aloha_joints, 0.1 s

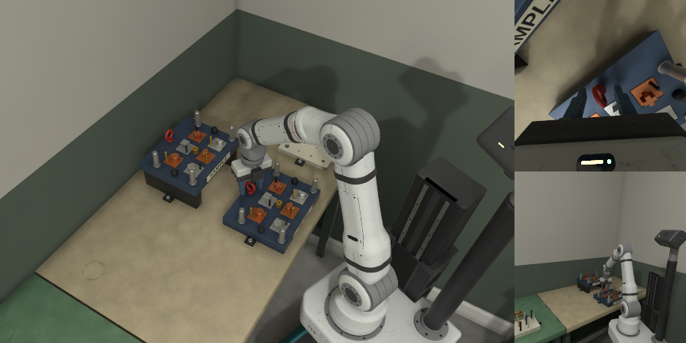R joints 89 17 115 0 48 13, 70 -457 59, 0 0 -100, -98 20 0, 48. Torso joints 422. Base. Camera 651 253 1142, -44 -51 -74, -79 61 4
[1.550, 0.304, 2.000, 0.003, 0.835, 0.218, 0.43, 0.422, 0.000, 0.000, 0.000]

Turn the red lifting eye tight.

[1.546, 0.305, 1.997, -0.007, 0.841, -0.286, 0.43, 0.422, 0.000, 0.000, 0.000]
